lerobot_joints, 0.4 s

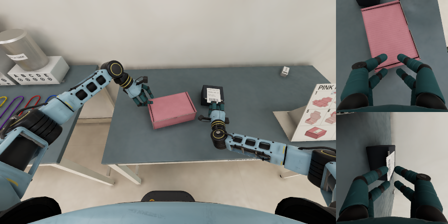R joints 36 49 -84 97 -43 -64 116, 566 -252 894, 97 -16 -21, 20 -4 98, 11, tips 19 -15 129, 19 12 129, -19 12 129, -19 -12 129. L joints 58 32 -61 70 89 -73 27, 561 100 940, 1 -54 -84, -100 1 -1, 20, tips 19 18 131, 19 -17 131, -19 -18 131, -19 17 131. Torso joints 773. Base. Head 0 55. Camera 126 0 1462, 57 0 -82, 0 -100 0
{"right_j1.pos": 36.3, "right_j2.pos": 48.7, "right_j3.pos": -83.7, "right_j4.pos": 96.8, "right_j5.pos": -42.5, "right_j6.pos": -63.8, "right_j7.pos": 115.9, "right_grip.pos": 10, "right_thumb_x.pos": 18.6, "right_thumb_y.pos": -15.0, "right_thumb_z.pos": 129.4, "right_index_x.pos": 18.6, "right_index_y.pos": 12.4, "right_index_z.pos": 129.1, "right_middle_x.pos": -18.6, "right_middle_y.pos": 12.4, "right_middle_z.pos": 129.0, "right_ring_x.pos": -18.6, "right_ring_y.pos": -12.1, "right_ring_z.pos": 129.1, "left_j1.pos": 57.6, "left_j2.pos": 31.5, "left_j3.pos": -61.0, "left_j4.pos": 70.2, "left_j5.pos": 89.5, "left_j6.pos": -73.0, "left_j7.pos": 26.7, "left_grip.pos": 18, "left_thumb_x.pos": 18.8, "left_thumb_y.pos": 18.3, "left_thumb_z.pos": 130.8, "left_index_x.pos": 18.6, "left_index_y.pos": -17.4, "left_index_z.pos": 131.0, "left_middle_x.pos": -18.6, "left_middle_y.pos": -17.7, "left_middle_z.pos": 131.1, "left_ring_x.pos": -18.6, "left_ring_y.pos": 17.5, "left_ring_z.pos": 130.8, "t1.pos": 772.8, "forward.pos": 0.0, "left.pos": 0.0, "turn_left.pos": 0.0, "pan.pos": 0.1, "tilt.pos": 55.0}

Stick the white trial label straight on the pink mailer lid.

{"right_j1.pos": 38.1, "right_j2.pos": 44.4, "right_j3.pos": -84.4, "right_j4.pos": 87.6, "right_j5.pos": -43.2, "right_j6.pos": -59.7, "right_j7.pos": 119.2, "right_grip.pos": 16, "right_thumb_x.pos": 18.6, "right_thumb_y.pos": -17.3, "right_thumb_z.pos": 131.5, "right_index_x.pos": 18.6, "right_index_y.pos": 16.7, "right_index_z.pos": 131.2, "right_middle_x.pos": -18.6, "right_middle_y.pos": 16.6, "right_middle_z.pos": 131.1, "right_ring_x.pos": -18.6, "right_ring_y.pos": -17.3, "right_ring_z.pos": 131.2, "left_j1.pos": 57.5, "left_j2.pos": 31.5, "left_j3.pos": -61.1, "left_j4.pos": 70.2, "left_j5.pos": 89.5, "left_j6.pos": -73.0, "left_j7.pos": 26.7, "left_grip.pos": 18, "left_thumb_x.pos": 18.8, "left_thumb_y.pos": 18.5, "left_thumb_z.pos": 130.8, "left_index_x.pos": 18.6, "left_index_y.pos": -17.8, "left_index_z.pos": 131.1, "left_middle_x.pos": -18.6, "left_middle_y.pos": -17.9, "left_middle_z.pos": 131.7, "left_ring_x.pos": -18.6, "left_ring_y.pos": 17.9, "left_ring_z.pos": 131.0, "t1.pos": 773.3, "forward.pos": 0.0, "left.pos": 0.0, "turn_left.pos": 0.0, "pan.pos": 0.2, "tilt.pos": 54.9}
